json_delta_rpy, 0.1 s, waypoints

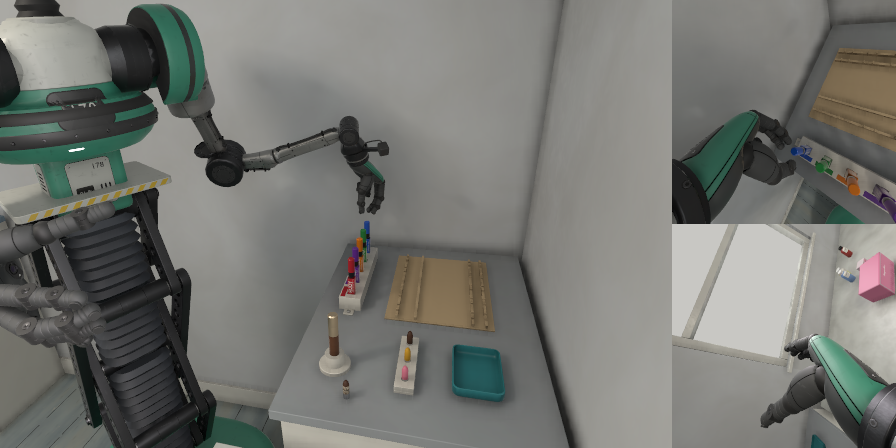R 535 -148 435, 59 79 17, 79 -53 -31, 96, tips 15 -12 123, 21 106 124, 4 106 125, -13 107 122, -28 104 102. L 231 581 161, -1 -28 -96, -3 -96 28, 23, tips 15 -28 124, 24 -66 126, 6 -66 125, -10 -40 66, -22 -39 60. Base. Camera 931 -231 610, -65 64 -42, 71 70 -4

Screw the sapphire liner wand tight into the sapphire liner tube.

{"right": {"position": {"x": -0.3, "y": -0.2, "z": -0.7}}, "left": {"position": {"x": -1.0, "y": 0.5, "z": -10.3}, "rotation": {"roll": -0.2, "pitch": -0.2, "yaw": 0.0}, "thumb": {"thumb_x": 0.1, "thumb_y": 0.1, "thumb_z": 0.0}, "index": {"index_x": 0.5, "index_y": -0.2, "index_z": 0.0}, "middle": {"middle_x": 0.0, "middle_y": 0.2, "middle_z": 0.0}, "ring": {"ring_x": -0.1, "ring_y": 0.0, "ring_z": -0.7}, "little": {"little_x": 0.2, "little_y": -0.1, "little_z": -0.2}}, "base": {"forward": -0.4, "left": -0.2, "turn_left": 0.0}}
